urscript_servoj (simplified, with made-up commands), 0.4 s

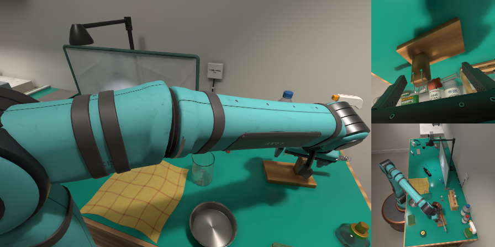R joints 51 -4 108 26 58 -59, 519 -431 950, 50 -2 -87, 4 100 0, 110. Camera 9 -238 1362, 78 28 -56, 33 -94 0
servoj([0.8883, -0.0673, 1.8861, 0.4593, 1.0093, -1.0287])
rq_move(0)

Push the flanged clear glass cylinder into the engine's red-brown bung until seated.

servoj([0.8847, -0.0638, 1.8886, 0.4600, 1.0013, -1.0315])
